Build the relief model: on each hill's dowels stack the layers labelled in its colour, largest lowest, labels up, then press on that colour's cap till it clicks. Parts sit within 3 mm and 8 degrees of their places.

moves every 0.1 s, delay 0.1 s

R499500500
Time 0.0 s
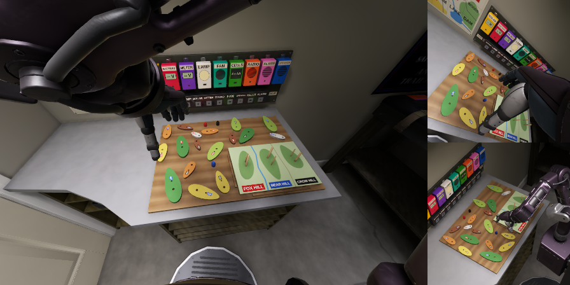C547 R478546298500600500504500600081t513490603i518589604m503590605r489590602l476588586e543484267 E503547

B498501505
B494505518
B489509535
B484513550
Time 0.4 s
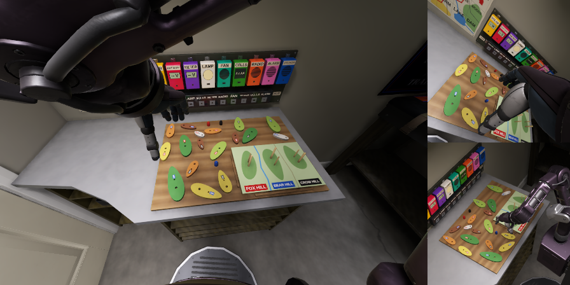C547 R478546298499600500504500600081t513490603i518589604m503590605r489590602l476588586e543484266 E503547

B480515561
B478516567
B478516566
B480515560
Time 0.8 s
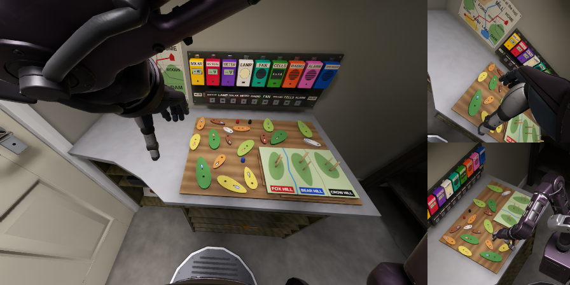C547 R478547298500600500504500600081t513490603i518589604m503590605r489590602l476588586e545484267 E503547

B484512550
B488508537
B494505519
hold
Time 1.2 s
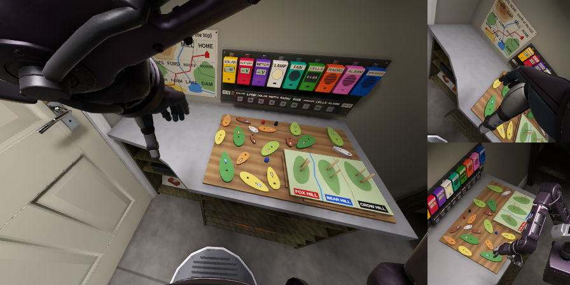C547 R478546298500600500504500600081t513490603i518589604m503590605r489590602l476588586e544484267 E503547

hold
hold
hold
hold
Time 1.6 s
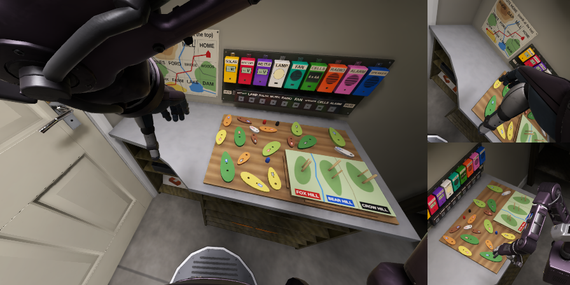C547 R478546298500600500504500600081t513490603i518589604m503590605r489590602l476588586e542484267 E503547

E497500
E479503
E453507
E430510
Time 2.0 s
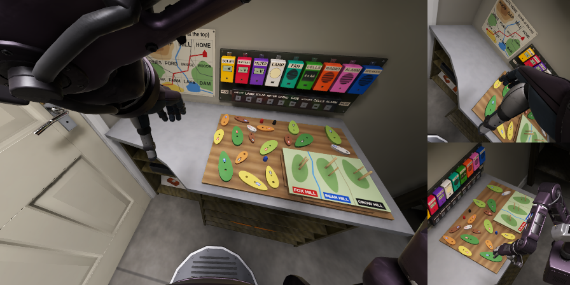C547 R475546297500600500500500600081t513490603i518589604m503590605r489590602l476588586e541484269 E500548

E426510
E445507
hold
hold
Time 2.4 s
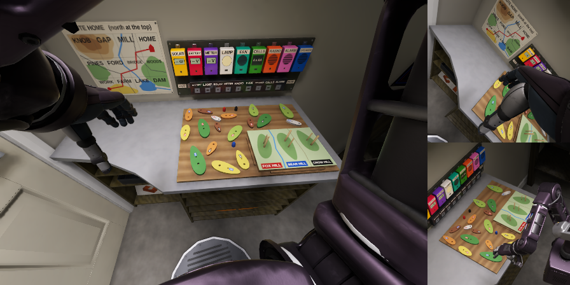C550 R458546288500600500473500596081t513490603i518589604m503590605r489590602l476588586e529483279 E484550

hold
hold
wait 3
R499500499499500500500
R499501499496502502500
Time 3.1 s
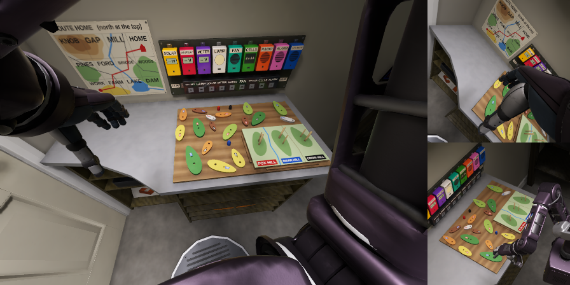C550 R457546287500600500470500595081t513490603i518589604m503590605r489590602l476588586e528483279 E483550

R497503498491504504500
R496504497486506506500e504505511
R494504495480509508500e506507515
R492503494474512511500e509510520
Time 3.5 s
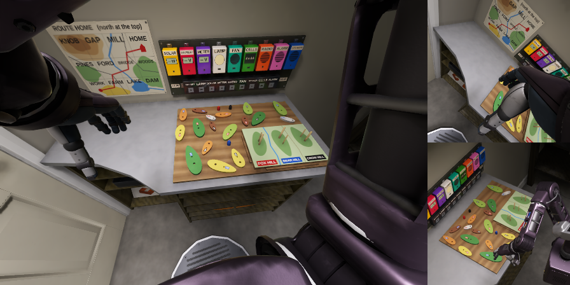C550 R455547285493599486476512596081t513490603i518589604m503590605r489590602l476588586e529484282 E483550

R489500495468515513500e511513525
R486497497463518515500e513517528
R483491501458522517500e515521531
R481485507454527519500e517525533
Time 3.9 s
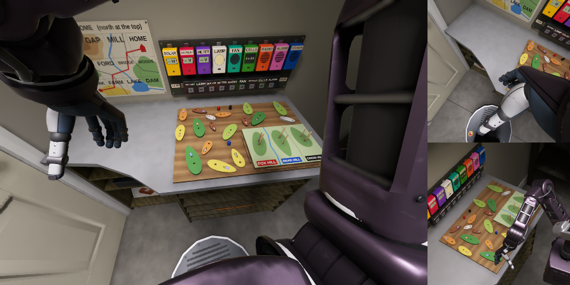C550 R450546282469579448490552585081t513490603i518589604m503590605r489590602l476588586e532489291 E483550

R479478518449531519500e519530534
R479474533445534519500e521534534
R482472553442538520500e523539533
R489475574439543519500e526543531
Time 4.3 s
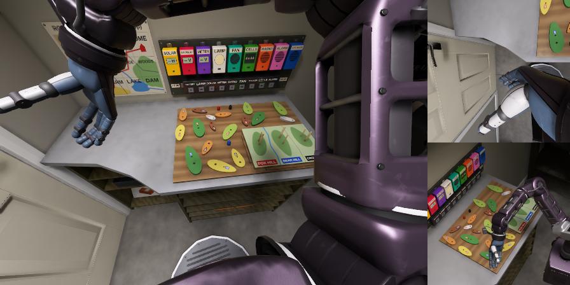C550 R440535291427519435497595531081t513490603i518589604m503590605r489590602l476588586e540500305 E483550

R499484597435547518500e528548529
R513500617432550517500e530550524
R532524632429553516500e532553519
R554551637429555514500e534555513
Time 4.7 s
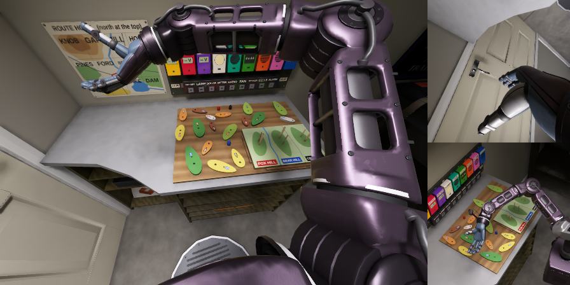C550 R441529335406465506467582453081t513490603i518589604m503590605r489590602l476588586e550519316 E483550

R571571631431556513500e531551508
R565560610440555513500e517536505
R531518576458548510500
R495477540472538504500e469483504
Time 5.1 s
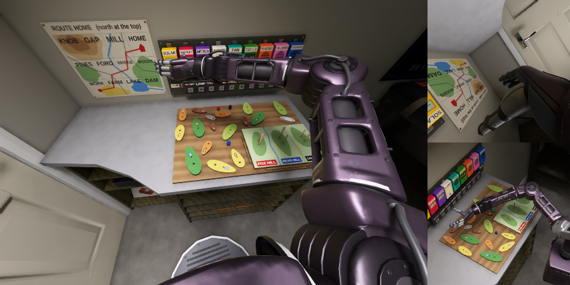C550 R467553387450496586415520451081t513490603i518589604m503590605r489590602l476588586e560537319 E483550

R475462514477530499500e459471501
R475471497474525495500e458471498
R490496494471523492500e463480498
R513528501467521489500e472493500
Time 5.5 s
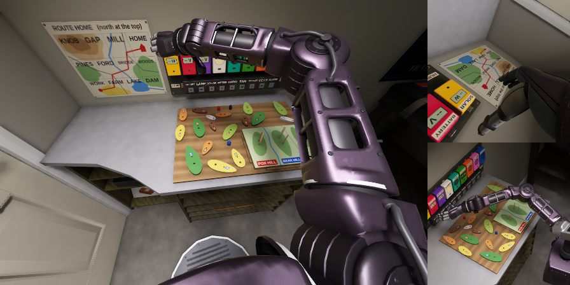C550 R462544394489531595402511485081t513490603i518589604m503590605r489590602l476588586e547529321 E483550

R531553506464518488500e481505503
R536560501463513489500e487512504
R532554492464508492500e489513504
R524544483466504495500e490513503
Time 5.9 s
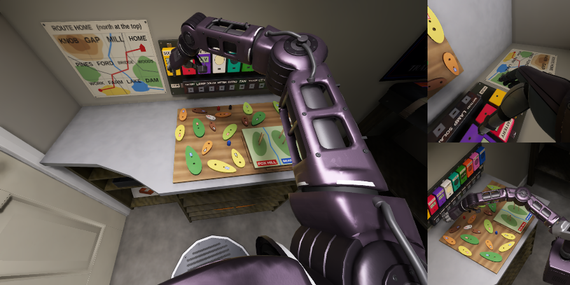C550 R475566394516572568403523499081t513490603i518589604m503590605r489590602l476588586e538530321 E483550

R517534478469501498500e491513503
R511526476471499501500e490513503
R507519477474497504500e491512502
R504512478477496506500e491510502
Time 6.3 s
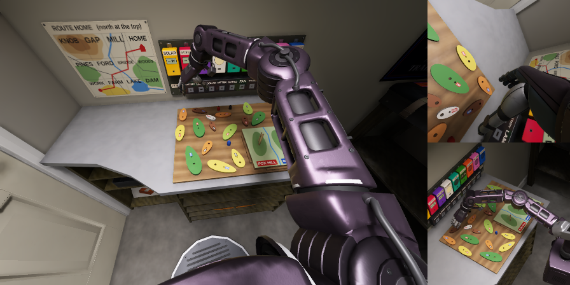C550 R482580385518593532403523489081t513490603i518589604m503590605r489590602l476588586e535535322 E483550

R501506481481495507500e492510500
R499502483485495508500e495509501
R499500486488496507500e496508501
R500499489491496506500e496507501
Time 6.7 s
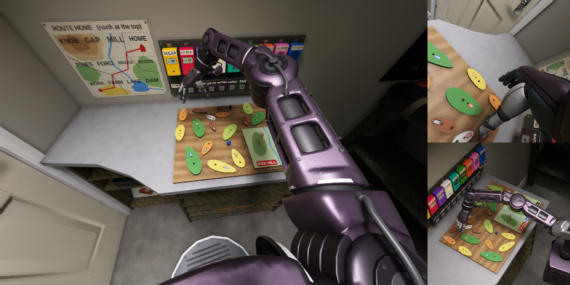C550 R482583377507599509403509478081t513490603i518589604m503590605r489590602l476588586e532539323 E483550

R499498491493497505500e496504500
R498499493495498504500
hold
hold
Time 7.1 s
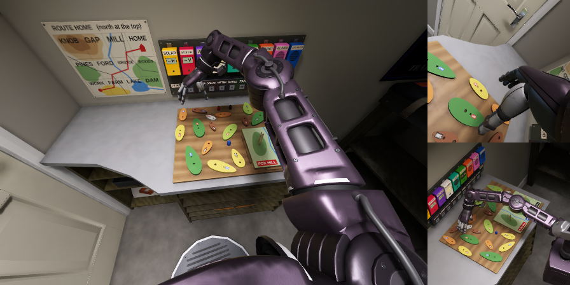C550 R482582374500600500403500474081t513490603i518589604m503590605r489590602l476588586e531540323 E483550

R500499498
hold
hold
hold
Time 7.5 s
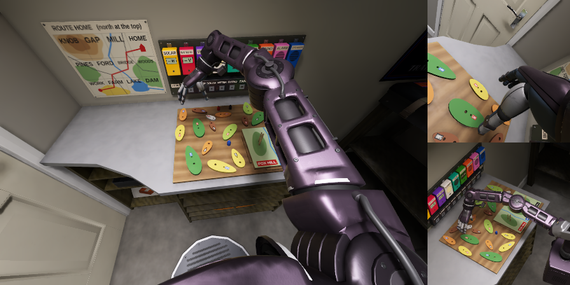C550 R482582374500600500403500474081t513490603i518589604m503590605r489590602l476588586e531540323 E483550

hold
hold
R499499498
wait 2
R500507499t500503501i500497501m500496500r500497500l500498501
R500517500t500507501i500492501m500498500r500494500l500496502
R501529501t500512503i500494502m500497501r500494500l500496502
R502534502t500504500i500498500m500495500l500499501
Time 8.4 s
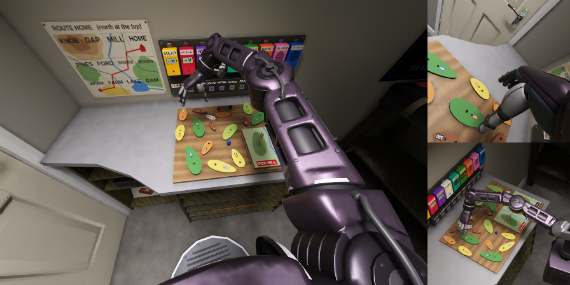C550 R482584374500600500403500474081t513491604i518587605m503588605r490588602l476586587e532542324 E483550

R502532502t500503500i500497500m500496500r500495500l500496502
R501524501i500499499m500496499l500499500
R500513500i500502499m500495500l500498501
Ri500504498m500496500l500498501
